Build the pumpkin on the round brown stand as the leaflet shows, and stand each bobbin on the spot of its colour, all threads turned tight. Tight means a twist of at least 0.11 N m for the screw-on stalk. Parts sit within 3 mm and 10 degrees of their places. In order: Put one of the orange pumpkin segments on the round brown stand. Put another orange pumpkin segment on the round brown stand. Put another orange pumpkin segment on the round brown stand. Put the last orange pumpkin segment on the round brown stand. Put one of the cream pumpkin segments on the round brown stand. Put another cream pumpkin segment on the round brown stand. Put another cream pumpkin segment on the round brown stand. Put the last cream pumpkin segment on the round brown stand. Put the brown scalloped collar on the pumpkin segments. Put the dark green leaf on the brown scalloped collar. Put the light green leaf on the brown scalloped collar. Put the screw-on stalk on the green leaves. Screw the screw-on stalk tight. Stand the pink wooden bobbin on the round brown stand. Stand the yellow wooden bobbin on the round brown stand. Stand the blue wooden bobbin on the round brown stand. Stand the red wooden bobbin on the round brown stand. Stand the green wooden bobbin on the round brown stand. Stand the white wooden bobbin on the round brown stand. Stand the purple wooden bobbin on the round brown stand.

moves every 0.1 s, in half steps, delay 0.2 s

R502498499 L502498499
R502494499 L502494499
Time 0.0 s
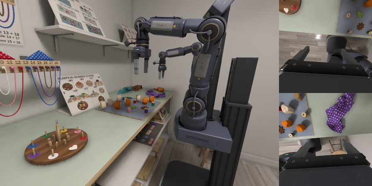C513 R554541578500600500542500591110e619471536 L502517422500600500542500591110e569470383

R502484499e500486500 L502486499e500486500
R502470499e500470500 L502472499e500470500
R502456500e500458500 L502456499e500458500
R502446500e500456500 L502446499e498456500
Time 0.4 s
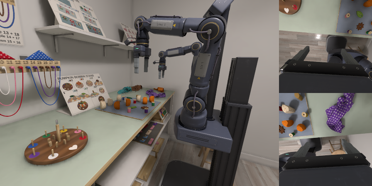C513 R554539578500600500541500591110e619470536 L502515422500600500542500591110e568469383

R500446498e500456500 L502446500e498456501
R502450499e500456500 L502452500e500456502
R502454499e500456500 L502454499e500456500
R502456499e500456500 L502456499e500456500
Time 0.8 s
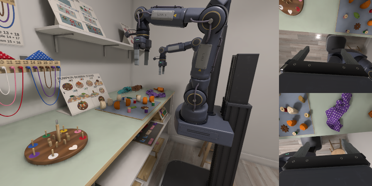C513 R554529578500600500542500591110e620461536 L502504423500600500542500591110e568461383

R502458499e500456500 L502456499e500456500
R502454499e500456500 L502454499e500456500
R502458499e500458500 L502458499e500458500
R502458499e500458500 L502458499e500458500
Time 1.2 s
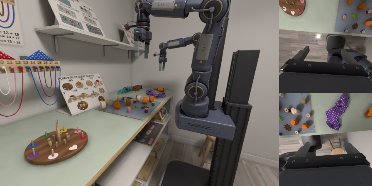C513 R554520578500600500542500591110e620452536 L502495423500600500542500591110e568451384

R502458499e500458500 L502460499e500458500
R502458499e500458500 L502460499e500458500
R500464498e500458500 L502464499e502456499
R502476499e498466501 L502476499e502464499
